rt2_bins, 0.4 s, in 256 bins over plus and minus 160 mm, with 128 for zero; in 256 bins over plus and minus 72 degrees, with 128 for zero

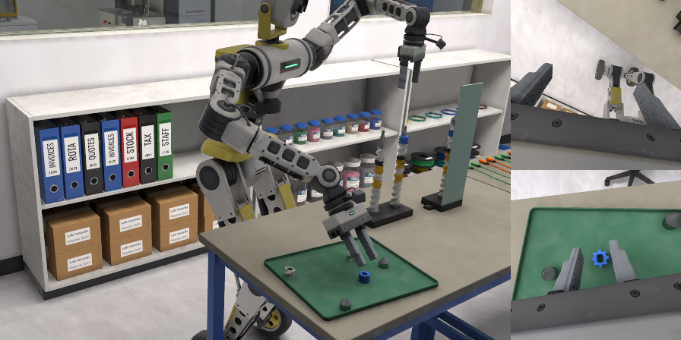R 583 -403 65, 65 -13 -75, -19 -98 0, 36. L 378 317 333, 0 0 -100, 0 -100 0, 110. Base. Camera 1030 -1572 741, -51 78 -36, 83 56 4

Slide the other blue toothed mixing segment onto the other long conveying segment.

0 128 128 100 128 128 128 172 128 128 128 128 128 128 0 128 128 128
